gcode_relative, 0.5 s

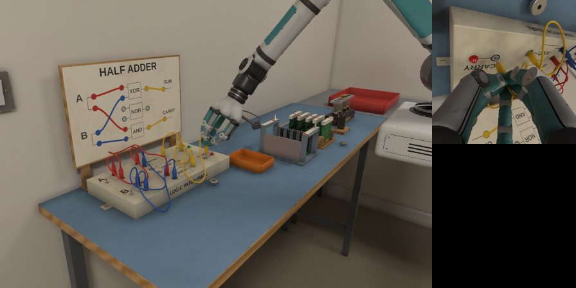R 614 282 97, 29 47 -83, 51 66 55, 6, tips 0 -3 143, 10 1 145, 7 13 149, -7 13 149, -10 2 145. Base. Camera 33 1022 440, 56 -75 -35, -80 -60 1

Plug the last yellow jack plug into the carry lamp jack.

G91 G1 X5.3 Y3.1 Z-7.5 A0.0 B0.0 C0.0 S0.0
